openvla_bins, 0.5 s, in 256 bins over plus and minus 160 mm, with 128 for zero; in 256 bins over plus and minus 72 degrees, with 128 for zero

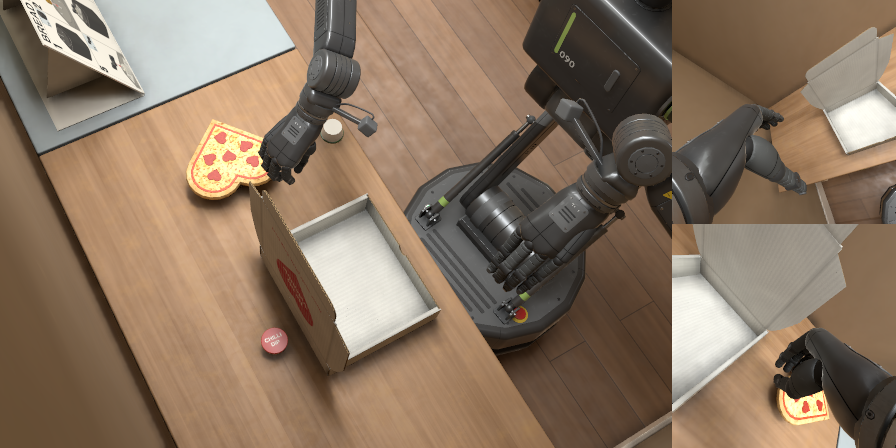R -79 -94 1490, -7 41 91, -69 64 -34, 9, tips 14 33 124, 21 57 126, 4 57 125, -12 60 121, -28 64 109. L 268 33 1135, -7 41 91, 80 -52 30, 96, tips 15 12 123, 21 -106 124, 4 -106 125, -13 -107 122, -28 -104 102. Base. Camera 1464, 7 -41 -91

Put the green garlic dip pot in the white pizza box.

164 66 187 129 122 117 192 129 107 128 127 149 127 128 150 128 128 146 129 128 150 127 128 128 128 128 128 128 255 128 128 128 128 128 128 128 128 128 128 128 128 128 128 128 128 128 128
